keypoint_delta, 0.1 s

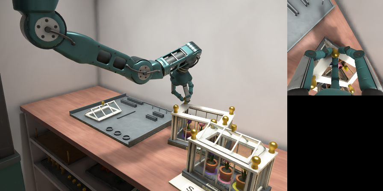R 209 388 1051, 31 94 18, 90 -22 -38, 19, tips 0 -17 152, 16 10 153, -15 9 152. Base. Camera 573, 1 34 94, 100 -2 0

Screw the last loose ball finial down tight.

R494500519529497468491503462t500505498i490495495m507495496 B500500500
